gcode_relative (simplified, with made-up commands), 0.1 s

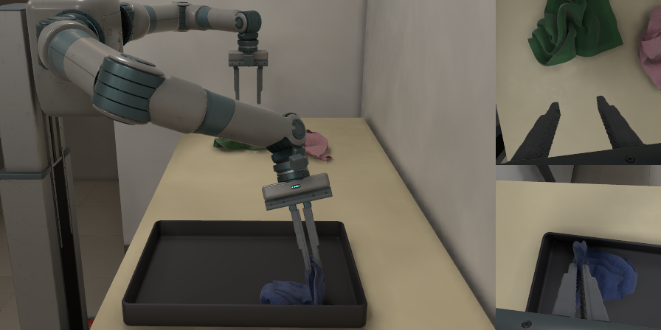R 610 -521 98, 22 -37 -90, -98 -3 -22, 7. L 461 420 206, 0 0 -100, 100 8 0, 60. Base. Camera 515 -1547 653, -3 94 -33, 100 3 -1

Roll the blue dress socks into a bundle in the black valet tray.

T1 G91 G1 X-12.0 Y-0.4 Z-4.6 A0.8 B-4.1 C1.0 S5.2
